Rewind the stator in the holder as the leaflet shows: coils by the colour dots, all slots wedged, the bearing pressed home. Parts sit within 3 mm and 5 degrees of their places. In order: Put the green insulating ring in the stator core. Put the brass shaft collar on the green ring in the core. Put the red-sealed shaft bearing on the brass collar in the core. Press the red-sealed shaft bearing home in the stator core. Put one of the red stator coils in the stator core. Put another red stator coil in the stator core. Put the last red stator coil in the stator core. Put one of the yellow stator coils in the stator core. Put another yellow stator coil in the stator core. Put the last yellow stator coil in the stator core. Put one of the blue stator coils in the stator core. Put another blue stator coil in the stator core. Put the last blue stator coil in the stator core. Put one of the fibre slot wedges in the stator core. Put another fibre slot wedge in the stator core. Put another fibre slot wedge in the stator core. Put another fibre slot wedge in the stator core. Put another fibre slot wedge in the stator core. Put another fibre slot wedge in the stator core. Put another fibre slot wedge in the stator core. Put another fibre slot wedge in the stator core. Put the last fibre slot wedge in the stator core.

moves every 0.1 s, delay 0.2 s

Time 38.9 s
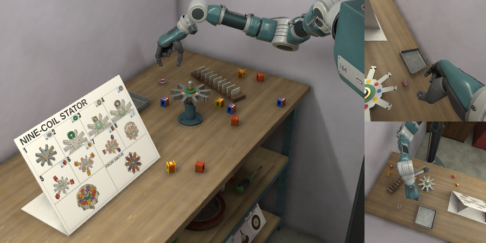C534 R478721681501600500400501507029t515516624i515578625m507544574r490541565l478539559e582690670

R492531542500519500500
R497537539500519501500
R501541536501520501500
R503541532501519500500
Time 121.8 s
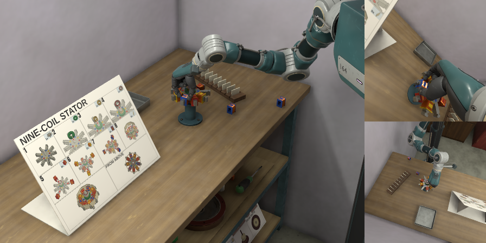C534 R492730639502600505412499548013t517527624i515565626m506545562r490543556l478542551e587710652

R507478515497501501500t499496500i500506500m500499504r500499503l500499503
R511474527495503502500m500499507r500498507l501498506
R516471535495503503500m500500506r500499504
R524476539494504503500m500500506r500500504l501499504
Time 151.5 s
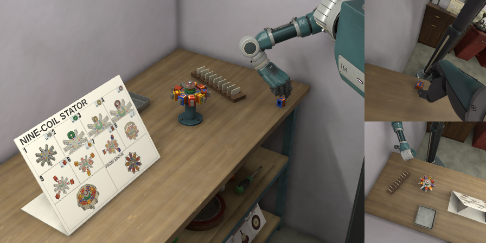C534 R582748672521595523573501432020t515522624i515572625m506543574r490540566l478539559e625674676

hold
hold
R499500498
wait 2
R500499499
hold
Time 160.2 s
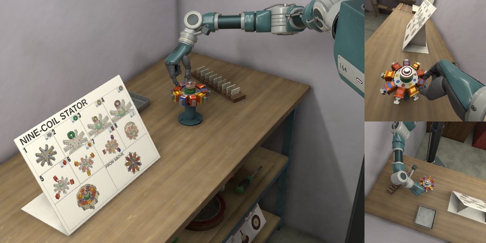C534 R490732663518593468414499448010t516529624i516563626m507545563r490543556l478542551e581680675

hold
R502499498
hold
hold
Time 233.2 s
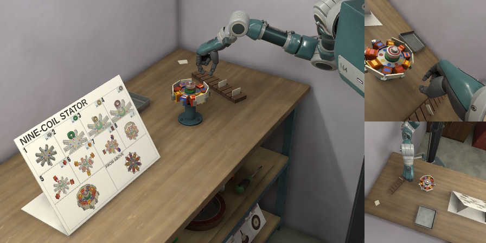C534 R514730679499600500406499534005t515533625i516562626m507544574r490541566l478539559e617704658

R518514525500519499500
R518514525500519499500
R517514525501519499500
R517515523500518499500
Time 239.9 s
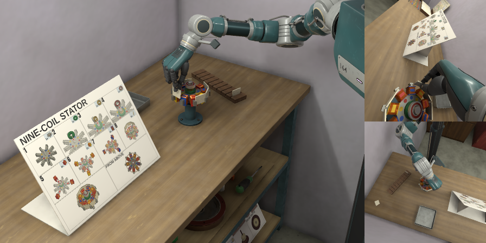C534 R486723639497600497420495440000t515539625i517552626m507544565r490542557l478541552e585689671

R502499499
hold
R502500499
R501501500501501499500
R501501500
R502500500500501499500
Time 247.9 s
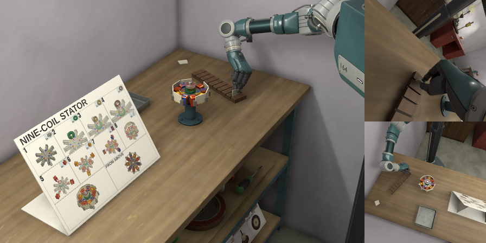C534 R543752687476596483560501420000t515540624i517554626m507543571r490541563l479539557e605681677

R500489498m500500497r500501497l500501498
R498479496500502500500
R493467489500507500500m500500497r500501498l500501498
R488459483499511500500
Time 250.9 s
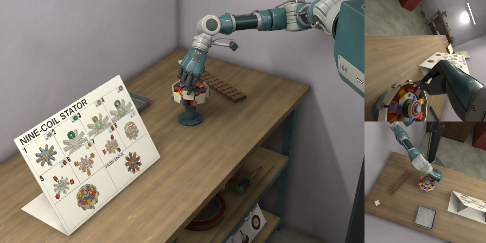C534 R497724635470595500479493402000t516540625i517553626m507544564r490542557l478541553e592678678

R501502500
R501501499
R501502499
R501503499
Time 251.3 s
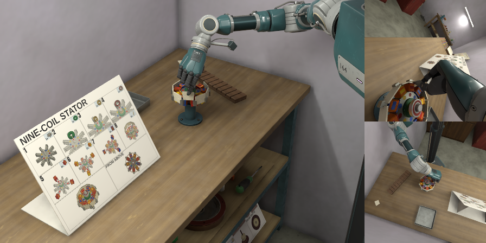C534 R497724636471596496481491402000t516540625i517553626m507544564r490542557l478541553e591678678

R501504499
R501504500
R501505500e500498501
R501505499e500498501
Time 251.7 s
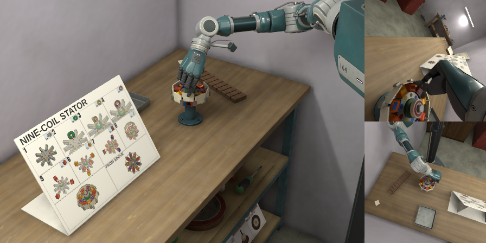C534 R497726635471596496481491402000t516540625i517553626m507544564r490542557l478541553e591679678

R501504499e500501500
R501503499
R501503499
R501502499
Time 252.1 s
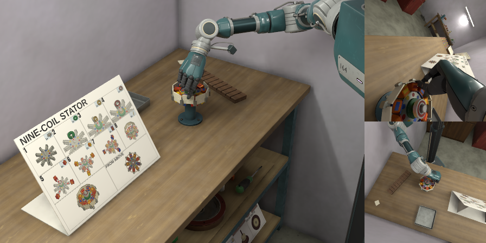C534 R496728636471596496481491402000t516540625i517553626m507544564r490542557l478541553e591679678

hold
hold
hold
Rt501507498i500494498
R501499499t500502499i500498499
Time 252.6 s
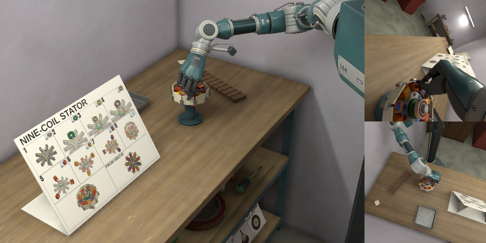C534 R497729636471596496481491402000t516540625i517553626m507544564r490542557l478541553e591679678

R501498499t500499500i500501500
Rt500499500
R501496500t501499500i500504501
R501493499t501499500i500505501
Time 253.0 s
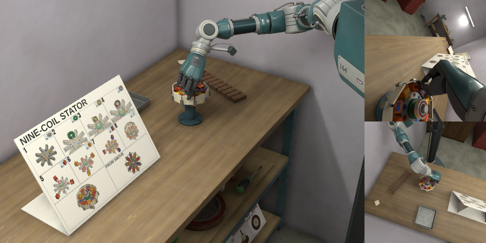C534 R497729635471596496481491402000t515537625i517552626m507544564r490542557l478541553e591679678

R501489499t500496499i499510500m500500502r500499501l500500501
R501486499t500494499i498514500m500499505r500499502l501498503
R501485499t500496500i499507499m500500506r500497504
R501484499t499499500i499501499r500499506l501498503
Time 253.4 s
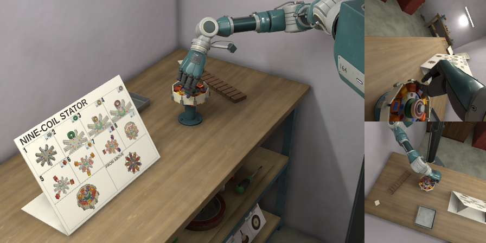C534 R496726636471596496481491402001t516535625i517557627m507544565r490542558l478541553e591678678

R501486499m499501503l500500502
R501488500r500501503l500500502
R501493499t500501500i500499500m500500502r500500502l500500502
Rm500500502r500500502
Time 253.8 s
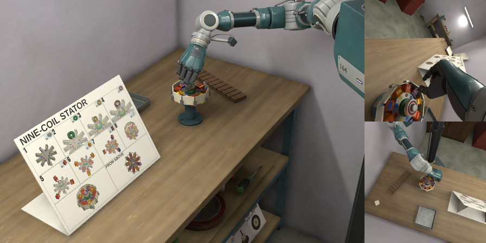C534 R496720635471596496481491402006t515532624i515562625m507544571r490540563l479538557e591677679

R501499499l500500501
Rm500500502l500501501
hold
Rm500499501
hold
R502499500
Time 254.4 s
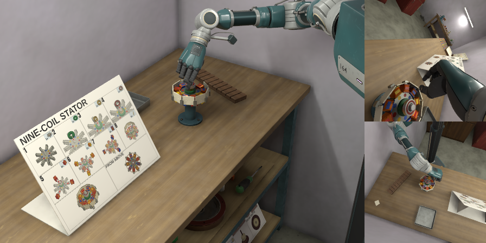C534 R496719636471596496481491402004t515533624i516561625m506544574r490540566l478539559e591676679

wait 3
Rt500499500i500502500
Rt500489502i499513502
Rt500474502i499529502
Rt500462500i499537499
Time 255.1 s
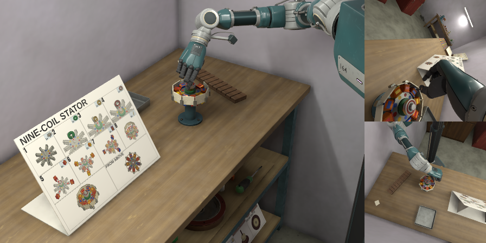C534 R497719636471596496481491402005t515532625i516562625m506543574r490540566l478539559e591676679

Rt500466497i500531496
hold
Ri501506498
hold
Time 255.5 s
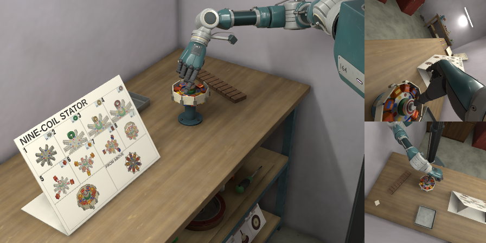C534 R497719636471596496481491402065t515493624i514602625m506543574r490540566l478539559e591676679

hold
R506492505500503500500t500508501i500491501
R512485512501505501500t500514502i500485502
R521483522501509502500t500514499i500484495
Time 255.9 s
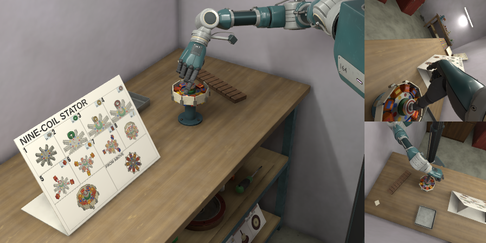C534 R497718636471596496481491402071t515488623i515605624m506543574r490540566l478539559e591676679

R528486532501512502500t500511494i500486489e541511495
R532490538502514502500t500511488i500488483
R532493540502515502500t501511484i500497492
R532496540503515502500t500505491i500498494
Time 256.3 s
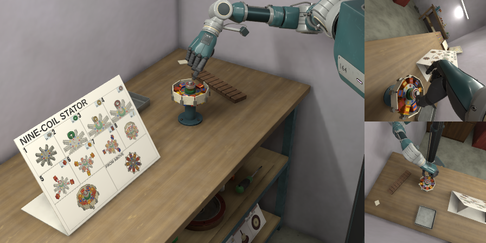C534 R506712647468595502467491406042t515506621i515583617m506543574r490540566l478539559e603680678

R532499540503515502500t499501497i500500499
R532503540503515502500t500502501i501496499m500500498r500500499l500500499
R532507540503515502500t500501498i500499499m500501500r499500500l501500500e533514479
R530511538503514502500t500501500i500498499e527519475
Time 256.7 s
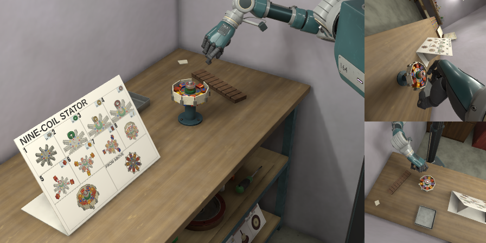C534 R519711664467594512448493415032t515514610i516579609m506543574r490540566l478539559e621685672

R528515535503514501500t500503500i500497499m500500497r500500497l500500498e522516477
R523515529502512501500t501500498i500501499m500499500r501500500l500500501
R518513522502509501500r500500501l500500501
R509507511501505500500m500500502r500500502
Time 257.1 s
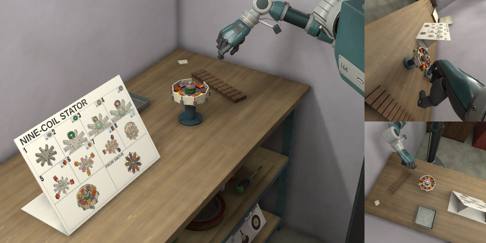C534 R532716681468592522432494427028t515516609i516576608m506544572r490540564l479539558e634691662

R503502503i500501500
hold
R499500498501500500500
hold
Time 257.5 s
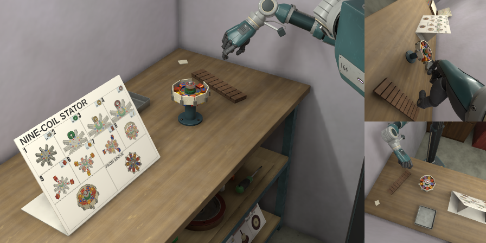C534 R536719685469592525427494431030t516515607i516578607m506543574r490540566l479539560e638693659

hold
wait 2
R499499499
R498499498
hold
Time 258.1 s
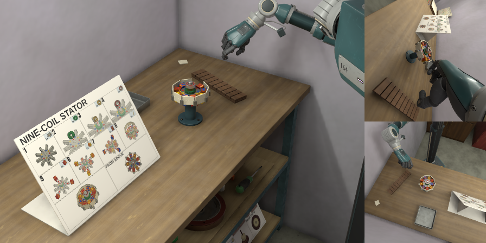C534 R536719685469592526427495431030t516515607i516578607m506543574r490540566l479539560e638693659

hold
R499500499
hold
B499499503
B495496511
B490492525
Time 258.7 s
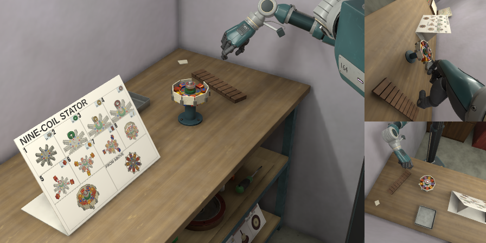C534 R535719685469592526427495431030t516515607i516578607m506543574r490540566l479539560e637693659

B485487538
B480482550
B476478560
B474475568
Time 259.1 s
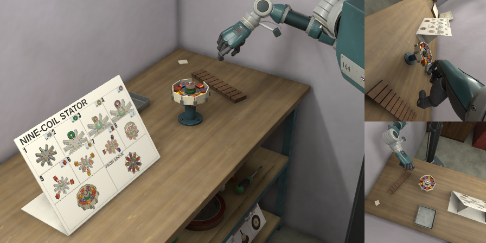C534 R530719683468592524432495427030t516515607i516578607m506543574r490540566l479539560e634693663

B472473574
B471472578
B470471580
B470471579
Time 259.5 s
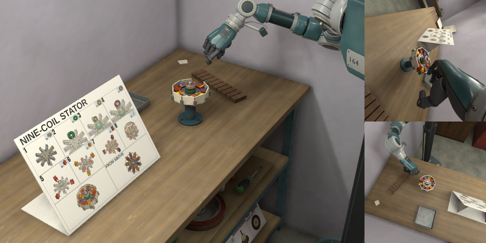C534 R517719676464592517447495415030t516515607i516578607m506543574r490540566l479539560e622693676

B471473575
B474475570
B477478562
B480481553
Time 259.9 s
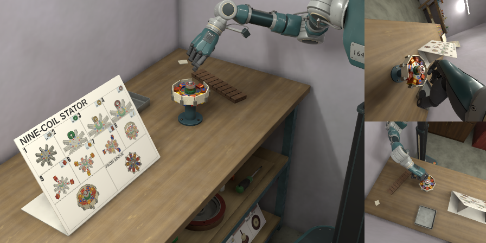C534 R503719663461592508467495406030t516515607i516578607m506543574r490540566l479539560e605693687

B483485542
B488490530
B493494517
hold
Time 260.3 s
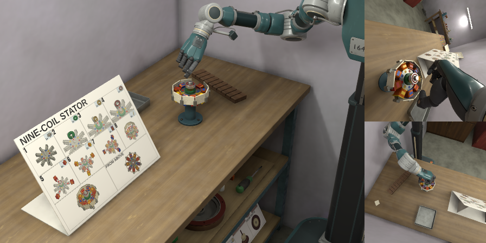C534 R494719653460592502483495402030t516515607i516578607m506543574r490540566l479539560e592693693

hold
hold
hold
hold
